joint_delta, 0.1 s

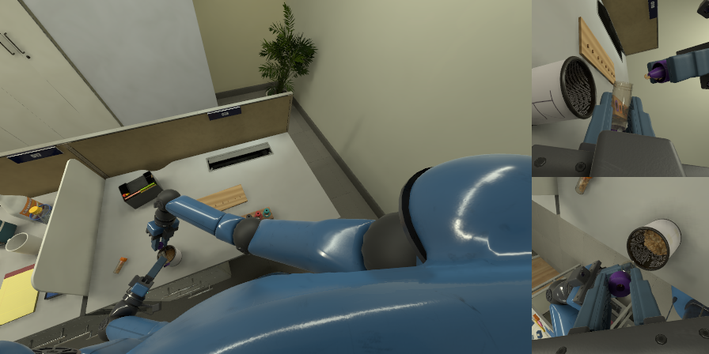R joints -46 38 50 35 -79 -167, 412 305 182, -30 51 -81, 38 -71 -59, 26. L joints 64 -5 71 77 -103 -52, 367 323 122, 74 -67 -11, -22 -39 90, 22. Torso joints 758. Base. Camera 98 -23 922, 53 -19 -83, -33 -94 0

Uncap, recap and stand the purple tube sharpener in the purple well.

R500501499500501500492 L494509501500502255492 B500500500
